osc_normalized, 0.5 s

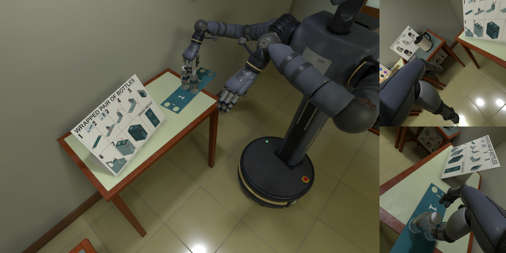R 389 -512 175, 0 0 -100, 92 40 0, 55, tips 15 12 124, 24 81 125, 6 81 125, -10 40 66, -21 39 59. L 509 -24 382, 0 0 -100, -100 0 0, 96, tips 15 12 123, 21 -106 124, 4 -106 125, -13 -107 122, -28 -104 102. Base. Camera 928 425 981, -29 -56 -78, -86 51 -5

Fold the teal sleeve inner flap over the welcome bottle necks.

[-0.002, -0.003, 0.026, 0.000, 0.000, 0.000, -0.20, 0.000, -0.055, 0.007, -0.022, 0.062, 0.006, -0.007, -0.122, -0.072, 0.000, 0.000, 0.000, 0.000, 0.000, 0.000, 0.000, 0.000, 0.000, 0.000, 0.000, 0.000, -1.00, 0.000, 0.000, 0.000, 0.000, 0.000, 0.000, 0.000, 0.000, 0.000, 0.000, 0.000, 0.000, 0.000, 0.000, 0.000, 0.000, 0.000, 0.000]
